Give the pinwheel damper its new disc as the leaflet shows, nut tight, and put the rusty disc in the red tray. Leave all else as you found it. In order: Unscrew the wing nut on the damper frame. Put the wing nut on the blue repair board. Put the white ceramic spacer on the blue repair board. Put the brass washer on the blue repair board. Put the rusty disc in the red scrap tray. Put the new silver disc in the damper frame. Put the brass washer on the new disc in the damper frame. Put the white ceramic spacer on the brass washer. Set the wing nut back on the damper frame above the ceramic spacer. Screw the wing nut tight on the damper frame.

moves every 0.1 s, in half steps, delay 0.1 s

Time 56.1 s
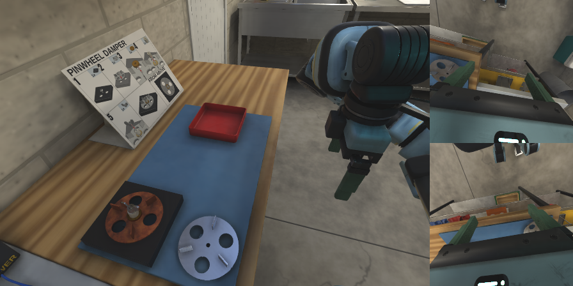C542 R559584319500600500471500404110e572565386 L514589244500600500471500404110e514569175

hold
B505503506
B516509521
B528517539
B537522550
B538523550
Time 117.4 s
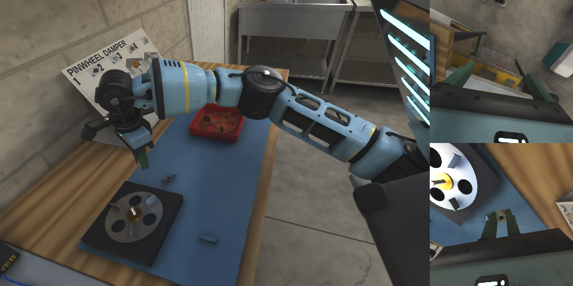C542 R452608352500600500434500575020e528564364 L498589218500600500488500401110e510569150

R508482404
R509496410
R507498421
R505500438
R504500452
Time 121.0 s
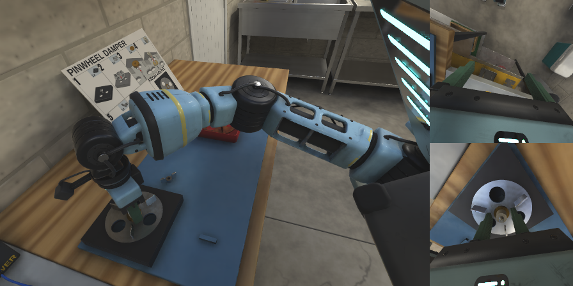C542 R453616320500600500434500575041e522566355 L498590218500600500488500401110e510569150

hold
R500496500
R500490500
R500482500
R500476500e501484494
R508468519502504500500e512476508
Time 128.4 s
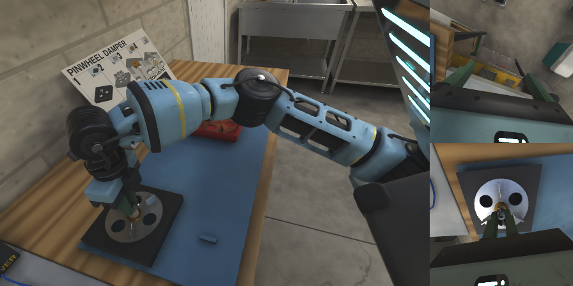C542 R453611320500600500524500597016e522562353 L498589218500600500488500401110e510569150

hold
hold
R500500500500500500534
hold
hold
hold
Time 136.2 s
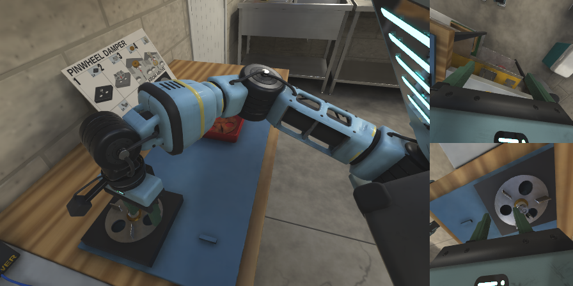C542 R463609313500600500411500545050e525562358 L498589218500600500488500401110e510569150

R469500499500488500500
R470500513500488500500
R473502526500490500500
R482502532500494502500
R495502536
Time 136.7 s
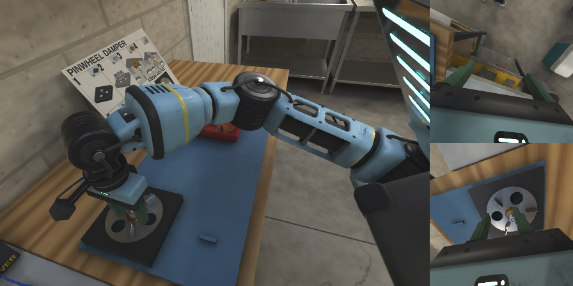C542 R455609314501600500407501536049e521563352 L498589218500600500488500401110e510569150

R507500533
R515500532500500500500
R522500526
R525500519
R517500511
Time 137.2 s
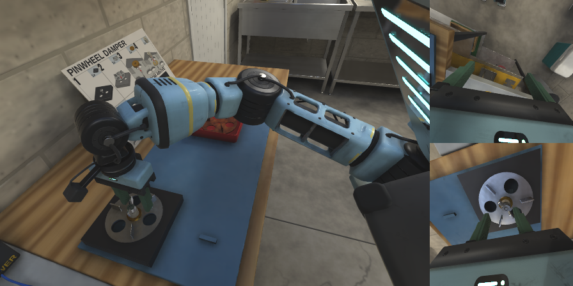C542 R457609322500600500406500534050e525564359 L498590218500600500488500401110e510569150

R507500503
hold
hold
R486500493500512500500
R470500486500526500500
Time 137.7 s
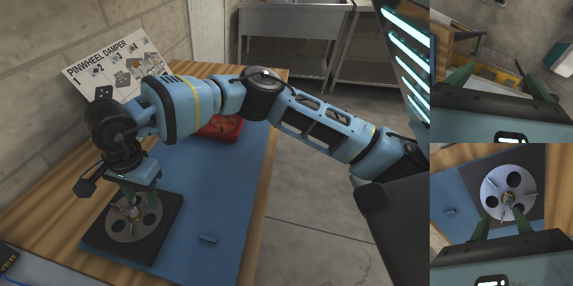C542 R460609323500600500406500534050e526564361 L498590218500600500488500401110e510569150

R466502483500530500500
R473504487500528500500
R486508493500518500500
R496510499
R500508500
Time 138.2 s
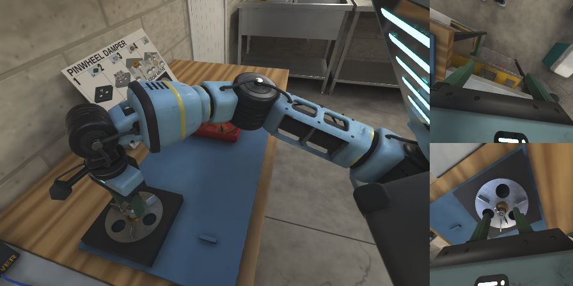C542 R453610320500600500416500554050e522564354 L498590218500600500488500401110e510569150

R500502500500500500460
R500500500500500500460
R500500500500500500460
hold
hold
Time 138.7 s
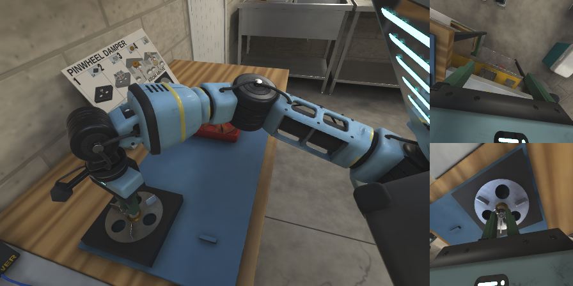C542 R453611320500600500416500555016e522565354 L498589218500600500488500401110e510569150

hold
R500500500500506500500
R500500500500540500500
R500502500500576500500e502492500
R500502500500592500500
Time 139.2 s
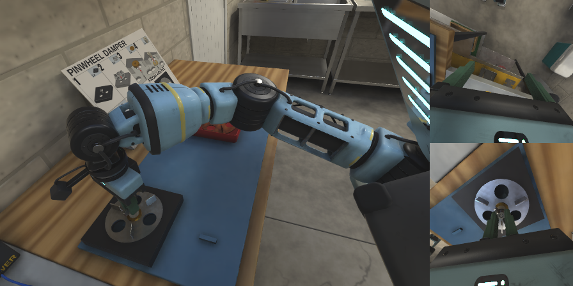C542 R453611320500600500424500564015e522565354 L498589218500600500488500401110e510569150

R500504500500596500500
R500504500500598498500
R500506500500596498500
R500506500500596500500e502490500
R500508500500598500500
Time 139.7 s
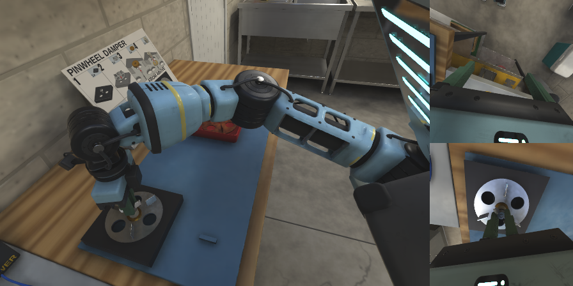C542 R453611320500600500501500600015e522563354 L498589218500600500488500401110e510569150

R500508500500600498500
R498510500500596498500
R498510500500578498500
R498510500500556498500
R498510500500532498500
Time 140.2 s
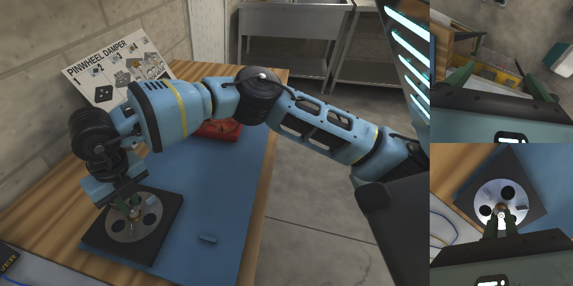C542 R453611320499600500573500568016e523561353 L498589218500600500488500401110e510569150

hold
hold
R500504500500504500500
R500500500500502500534
R500498500
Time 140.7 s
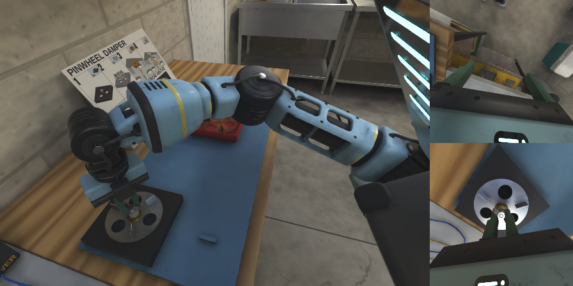C542 R453611320500600501580500560016e523561353 L498590218500600500488500401110e510569150

R500498500498502500500
hold
hold
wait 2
R500494500
R500486500
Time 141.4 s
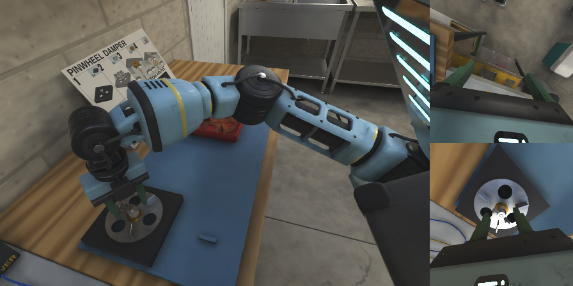C542 R453611320499600500580501560050e523560353 L498589218500600500488500401110e510569150

R500474500
R500464500
R500440500
R502418500
R516408499e510454481
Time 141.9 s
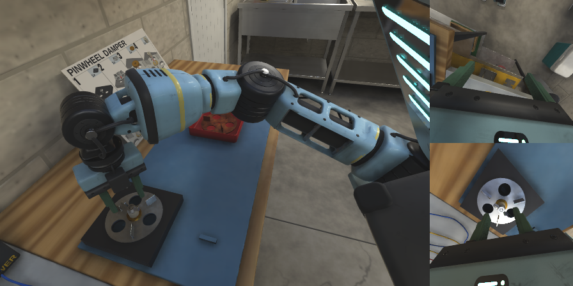C542 R453602320499600500580501560050e523557351 L498590218500600500488500401110e510569150

R536416498e523452501
R558446502
R568476502
R562494501
R549500500
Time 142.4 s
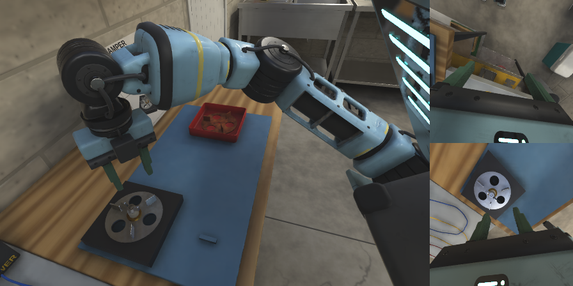C542 R464585320499600500580501560050e531547356 L498589218500600500488500401110e510569150

R526502498
R508500500
hold
hold
hold
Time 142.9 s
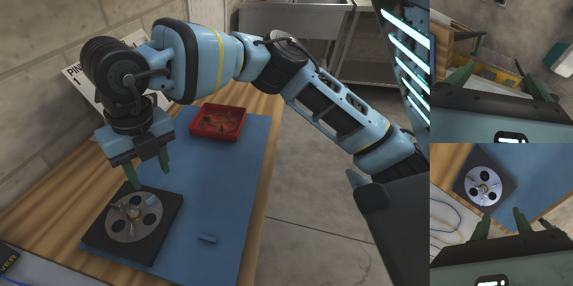C542 R470585320499600500580501560050e534547361 L498590218500600500488500401110e510569150

hold
hold
hold
hold
hold
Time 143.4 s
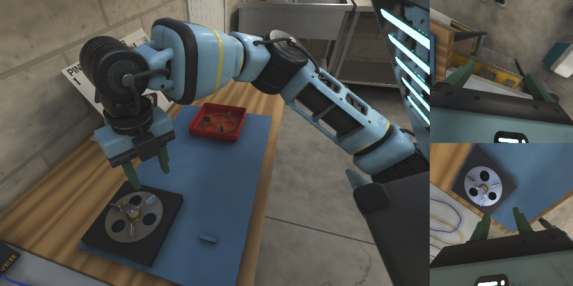C542 R470585320499600500580501560050e534547361 L498589218500600500488500401110e510569150

hold
hold
hold
hold
hold
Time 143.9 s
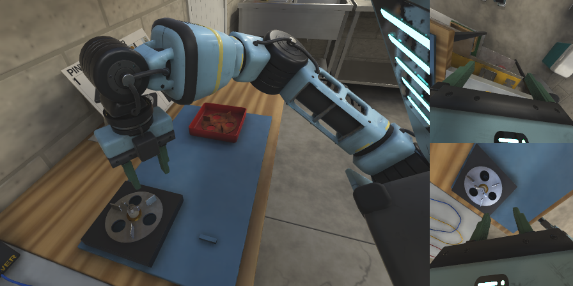C542 R470585320499600500580501560050e534547361 L498589218500600500488500401110e510569150

done
